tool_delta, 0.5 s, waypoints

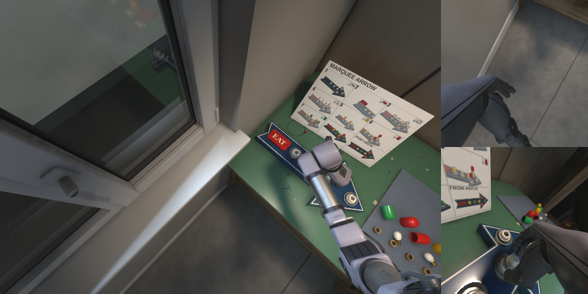R 449 844 202, 0 100 0, 92 0 -40, 36, tips 14 21 124, 23 72 126, 5 73 125, -11 40 62, -27 39 55. L -159 1073 -440, 30 61 -73, 20 -79 -58, 96, tips 15 12 123, 26 -105 124, 5 -106 125, -16 -106 122, -40 -102 103. Base. Camera 1733, 0 93 36, 100 0 0

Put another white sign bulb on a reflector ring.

R490527458497498494500t502500500i500500500m500499500r500500503l500499504 L500500500500500500500t500500500i500500500m500500500 B500500500
